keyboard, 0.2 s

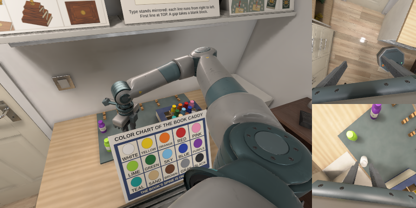R -123 572 410, 0 100 0, 42 0 91, 40. L -655 359 -200, 0 100 0, 71 0 71, 128. Base. Head -45 42. Camera 691, 0 67 74, 100 0 0

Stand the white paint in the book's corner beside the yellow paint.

R> a1 f14
